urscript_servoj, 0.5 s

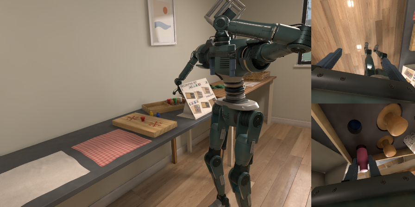R joints 81 121 -134 93 -102 64 -21, -39 -616 868, -46 0 -89, 0 -100 0, 27. L joints 117 68 -91 118 -69 106 -127, 359 293 1222, 0 0 -100, 1 -100 0, 110. Torso joints 502. Base. Camera 996 1000 1336, -38 -89 -25, -91 41 -8
servoj([1.4153, 2.1053, -2.3302, 1.6286, -1.7775, 1.1092, -0.3628]) # right
rq_move(193) # right
servoj([2.0498, 1.1852, -1.5930, 2.0516, -1.2060, 1.8538, -2.2149]) # left
rq_move(0) # left
set_torso([0.502])
set_base([0.000, 0.000, 0.0000])

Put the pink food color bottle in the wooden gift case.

servoj([1.4277, 2.0907, -2.3586, 1.6163, -1.7768, 1.0900, -0.3560]) # right
rq_move(202) # right
